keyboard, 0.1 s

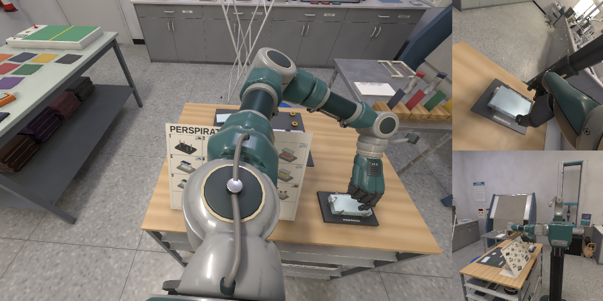R 401 538 267, 0 100 -1, -9 -1 -100, 43, tips 15 7 125, 15 86 125, 6 43 74, -10 40 66, -21 39 59. Base. Head -86 50. Camera 641, 0 77 64, 100 0 0

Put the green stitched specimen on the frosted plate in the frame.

> a1 r3 w5 e1 x1 thumb 0 2 0 index 0 -2 0
